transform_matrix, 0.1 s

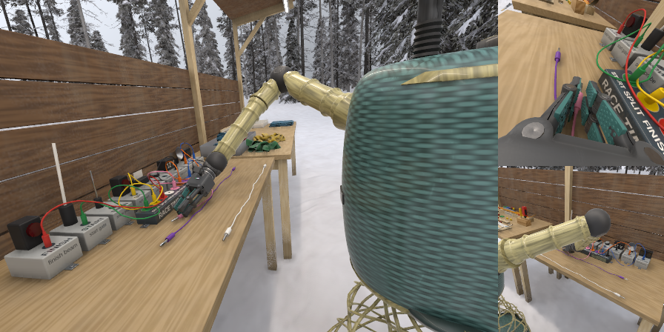R 706 -85 30, 25 85 -47, 96 -29 0, 13. Base. Camera 251 591 368, 28 -92 -26, -96 -26 -9
matrix: 0.137 0.958 0.253 0.706 0.446 -0.287 0.848 -0.085 0.885 -0.003 -0.466 0.030; gripper: 0.013
base: 0.000 0.000 0.000

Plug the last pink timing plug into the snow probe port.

matrix: 0.142 0.958 0.248 0.704 0.449 -0.286 0.847 -0.085 0.882 -0.008 -0.471 0.028; gripper: 0.000
